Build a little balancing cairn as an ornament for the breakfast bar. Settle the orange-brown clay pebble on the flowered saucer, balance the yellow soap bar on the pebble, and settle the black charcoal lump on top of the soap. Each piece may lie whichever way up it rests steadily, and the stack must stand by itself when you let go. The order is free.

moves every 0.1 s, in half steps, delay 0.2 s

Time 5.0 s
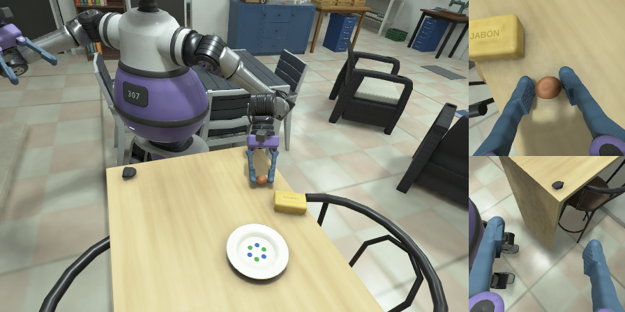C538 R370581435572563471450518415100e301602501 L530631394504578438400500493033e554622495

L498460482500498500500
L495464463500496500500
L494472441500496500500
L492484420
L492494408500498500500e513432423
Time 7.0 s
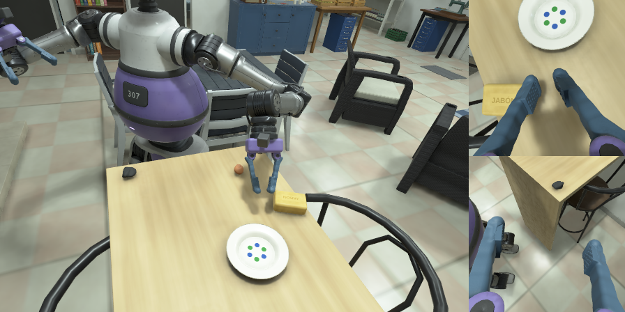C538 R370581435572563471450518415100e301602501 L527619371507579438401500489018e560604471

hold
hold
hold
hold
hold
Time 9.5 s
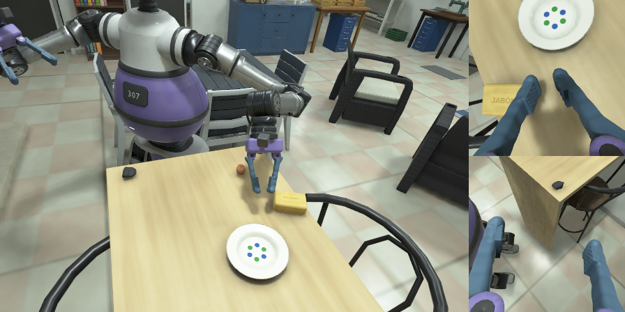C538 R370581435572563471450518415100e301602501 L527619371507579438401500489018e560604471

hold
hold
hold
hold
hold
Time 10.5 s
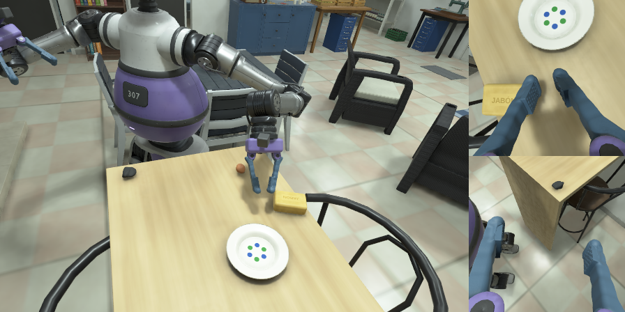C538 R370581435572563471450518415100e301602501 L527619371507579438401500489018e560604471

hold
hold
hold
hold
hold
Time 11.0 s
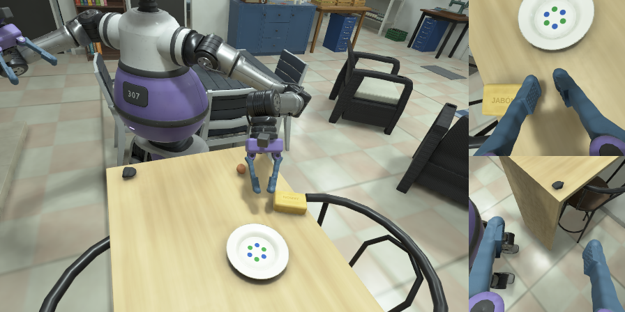C538 R370581435572563471450518415100e301602501 L527619371507579438401500489018e560604471

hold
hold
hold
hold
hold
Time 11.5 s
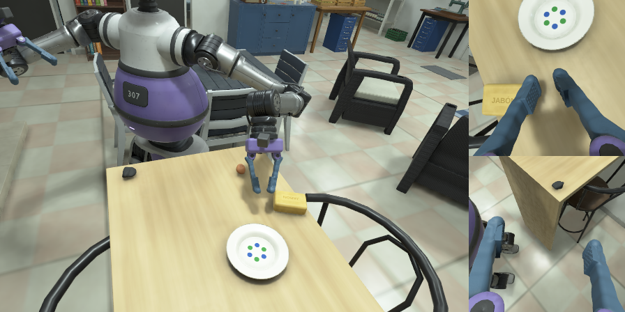C538 R370581435572563471450518415100e301602501 L527619371507579438401500489018e560604471

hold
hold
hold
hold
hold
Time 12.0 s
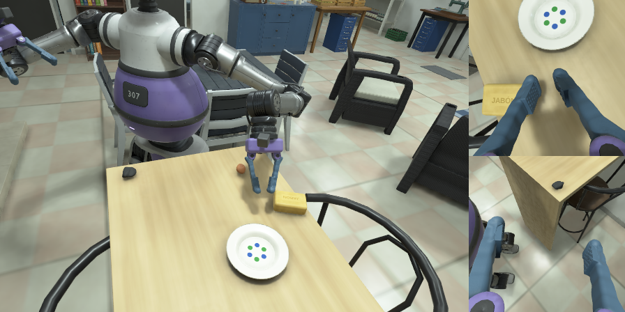C538 R370581435572563471450518415100e301602501 L527619371507579438401500489018e560604471

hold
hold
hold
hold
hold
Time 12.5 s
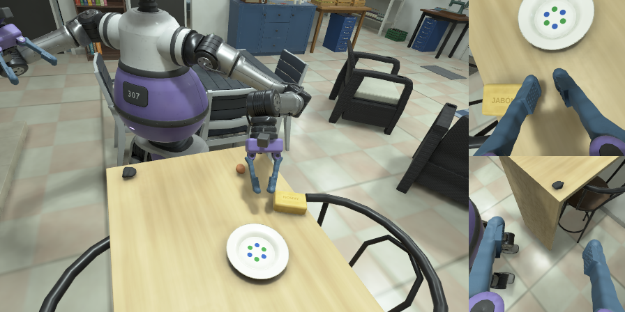C538 R370581435572563471450518415100e301602501 L527619371507579438401500489018e560604471

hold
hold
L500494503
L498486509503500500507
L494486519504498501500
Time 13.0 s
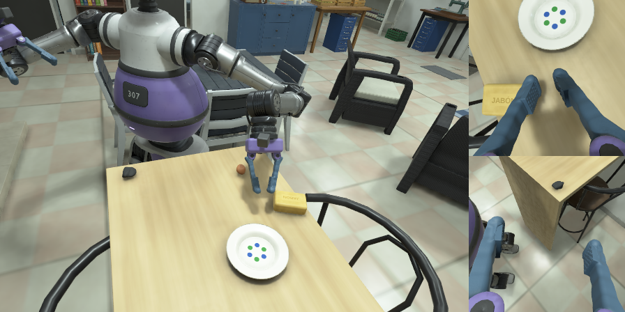C538 R370581435572563471450518415100e301602501 L527619371507579438401500489018e560604471

L489488530506496503513
L484494547507496501500
L479500565510496501510
L474504582513496501500
L472508590514496502508
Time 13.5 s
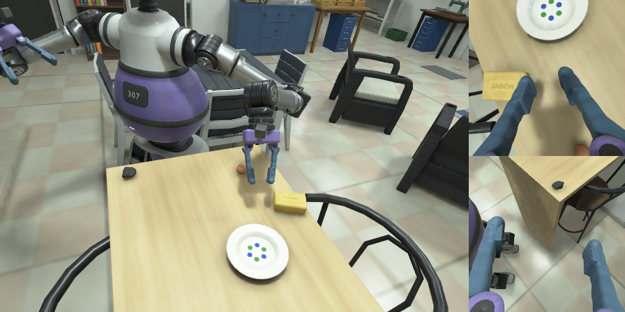C538 R370581435572563471450518415100e301602501 L525616378507581442401500487031e560605472

L471512588514494502500
L474516579514494502505e498512523
L479518562511496502500e505498524
L484516547509496502500e510490522
L489512533507498501500e509488517
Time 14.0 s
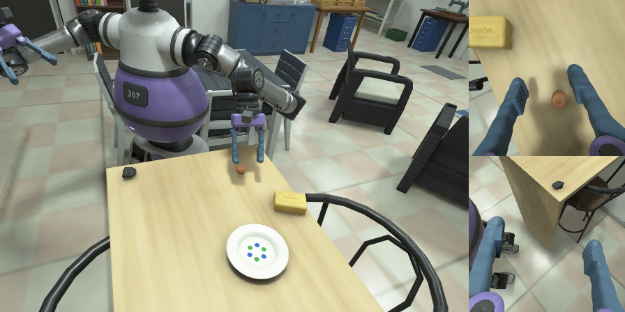C538 R370581435572563471450518415100e301602501 L518619401509587452402500482054e559611479

L492506520e506488511
L496504510e503492506
L500502503501500501503
L500500500500500500503
L501500499500500500503
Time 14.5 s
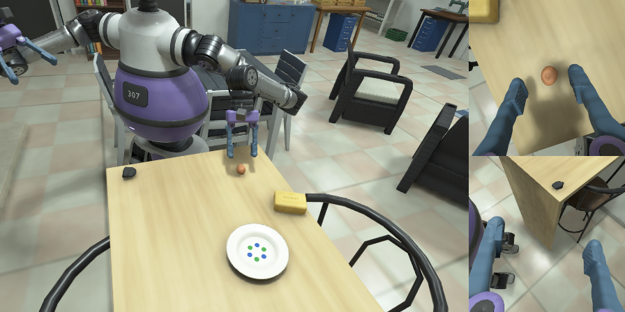C538 R370581435572563471450518415100e301602501 L515621409509589456402500481054e561609483

L500500500
hold
hold
hold
L501508496497504500500
L501518490493508499500
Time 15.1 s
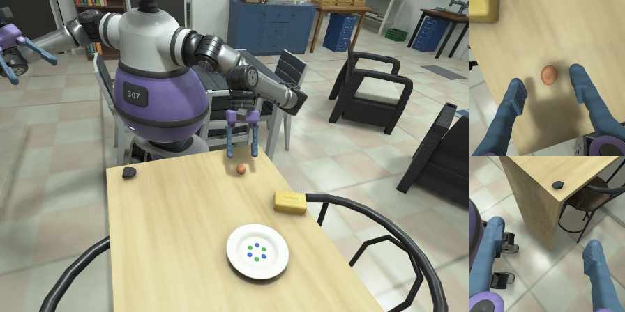C538 R370581435572563471450518415100e301602501 L515621409508590456402500481057e561609483

L502532486489514498500
L502540483489518498500
L502540489491514498500
L503532494
L501522499
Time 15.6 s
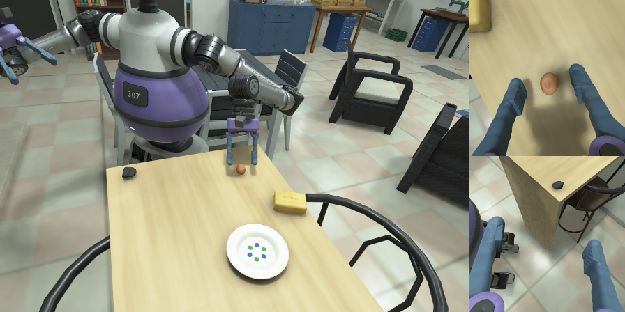C538 R370581435572563471450518415100e301602501 L515628406505586450400500490057e559613490

L500514500
L500506500
hold
hold
L500500500499500501460
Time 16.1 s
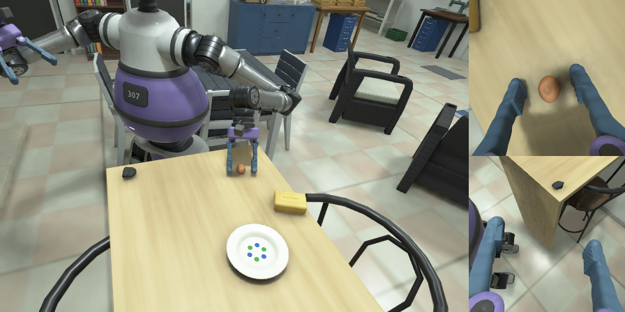C538 R370581435572563471450518415100e301602501 L516633406504585448400500493057e559615494

L500500500499500501460
L500500500500500500460
hold
L500500500500500500475
hold
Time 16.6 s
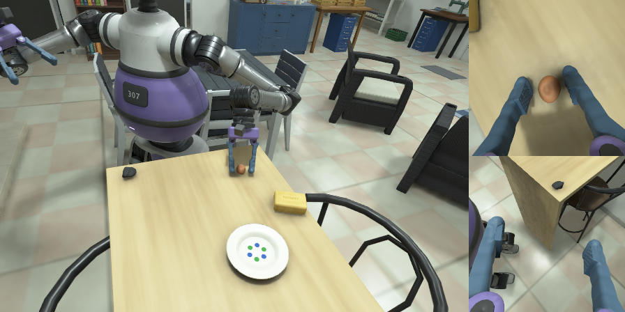C538 R370581435572563471450518415100e301602501 L516633406504585448400500493030e558615494

hold
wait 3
L500488500
L499476499
L498470496
L501470490
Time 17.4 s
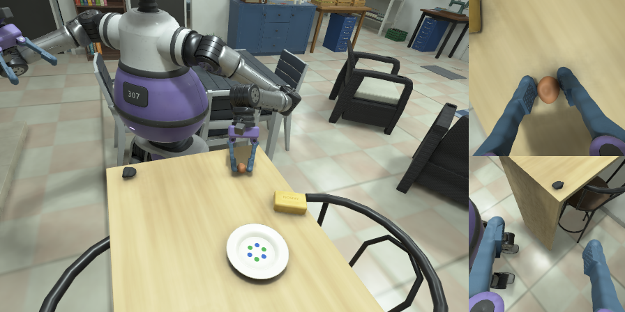C538 R370581435572563471450518415100e301602501 L515632405504585448400500493028e558615494

L503468479500502500500
L504468466500506500500
L507478442500506500500
L510486417500506500500e511450440
L511494402500506500500
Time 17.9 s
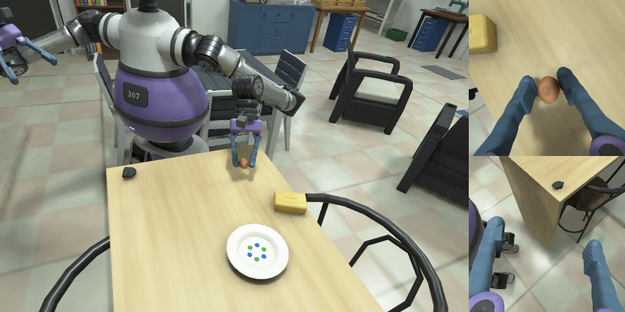C538 R370581435572563471450518415100e301602501 L516623399502585448400500495028e560612486

L512500395500508500500
L512502392497508500500
L512504392497508500500
L512506392499508501500
L514506393499508501500
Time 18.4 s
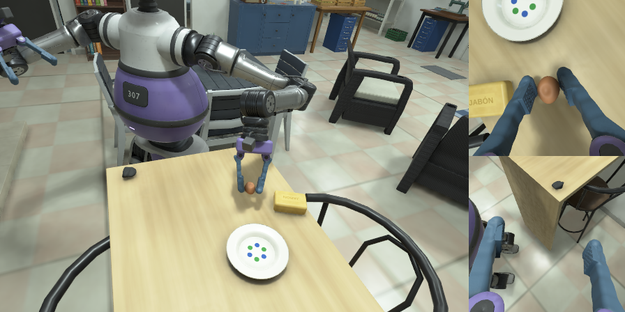C538 R370581435572563471450518415100e301602501 L519622372499586448400500502028e562595468

L514508399499508499500
L513508406499508499500e454400431
L509506422e453438441
L507508439497504500500
L505506459
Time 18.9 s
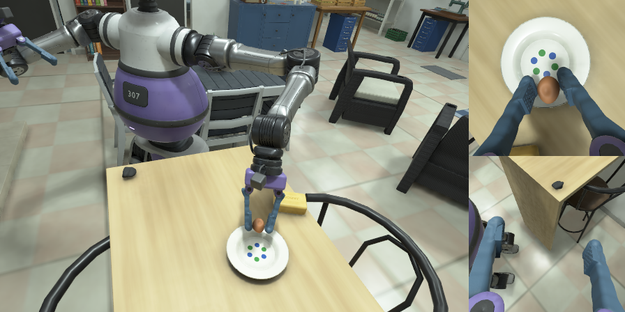C538 R370581435572563471450518415100e301602501 L523624344495586449400500509028e555566449

L503504476
L499502489
L500502497
hold
hold
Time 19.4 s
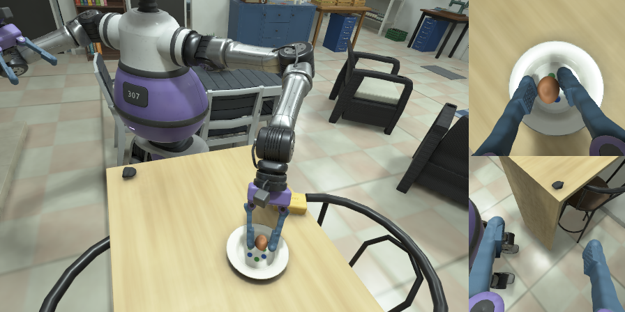C538 R370581435572563471450518415100e301602501 L523625336495585448401500510028e547561440

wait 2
L499508501
L496518502
L496526502
L496528502
L497522500
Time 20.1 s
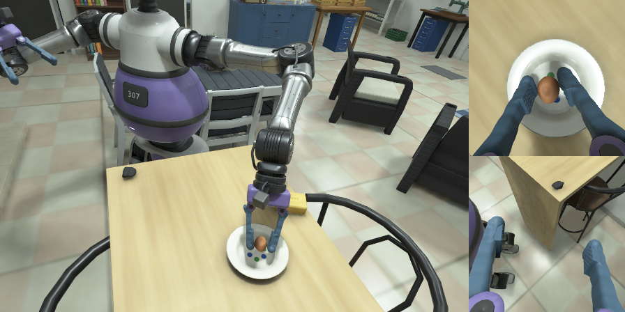C538 R370581435572563471450518415100e301602501 L523627336495585448401500510028e547561440

L499514501
hold
L500500500500500500526
hold
L500500500
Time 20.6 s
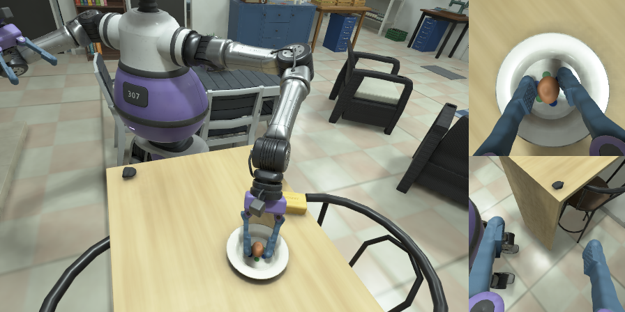C538 R370581435572563471450518415100e301602501 L523632336495585448401500510028e547562439

hold
hold
hold
L500490500
L500478500
L499472501500502500500
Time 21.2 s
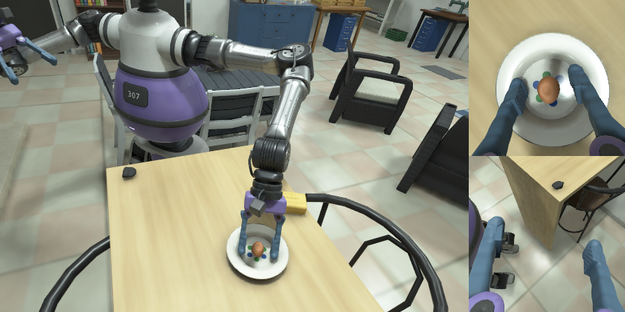C538 R370581435572563471450518415100e301602501 L523632336495585448401500510054e546562439

L496470504500504500503
L490460505500508500500
L483454509500510500504
L466458523499514501500
L447468538499518501500
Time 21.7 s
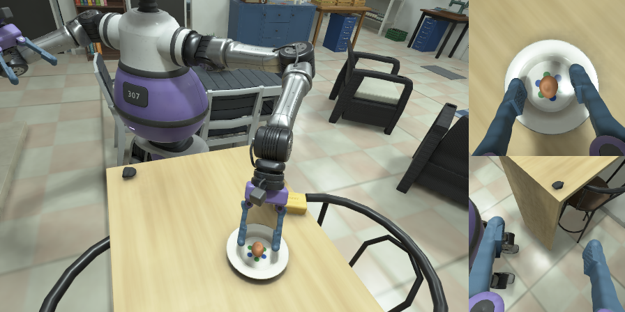C538 R370581435572563471450518415100e301602501 L522624337493585448401500513057e548561441

L431480548499518501500
L422490556499516501504e518518519
L416498559499518501500e516520518
L416500559497520503500
L416502559497522503500
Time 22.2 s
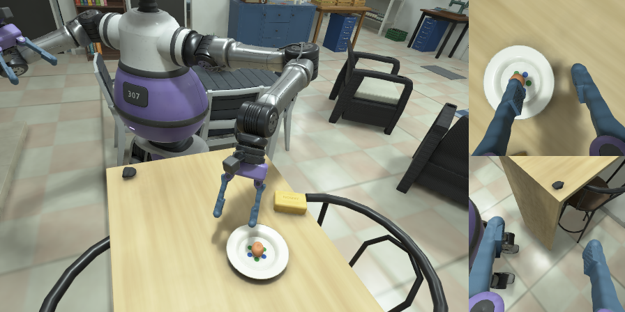C538 R370581435572563471450518415100e301602501 L506616348485584448404500528062e553563447

L416502559499522501504
L416502559499522501500
L415502561499522501500
L415504561500522503500
L416504559500522503505e485484484
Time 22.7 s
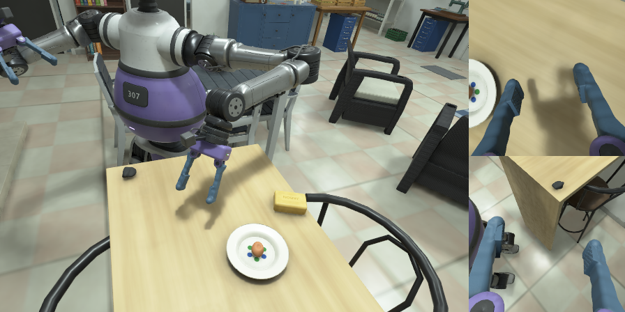C538 R370581435572563471450518415100e301602501 L483617364473583450411500547066e554564448

L416506559497524503500
L416508559497522503500
L415506561499522501500
L416508559499520501504
L423508554497518503500
